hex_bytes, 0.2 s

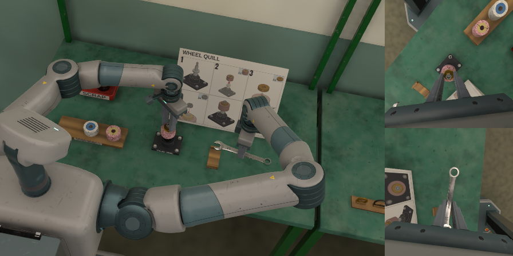R 285 1306 831, 0 100 0, -34 0 -94, 17. L 20 1309 941, -1 100 0, -66 0 75, 30. Base. Camera 1442, 7 81 58, 100 -8 0

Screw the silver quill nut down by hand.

800800800800800800EDA8058087F780180B2DCC35800800800
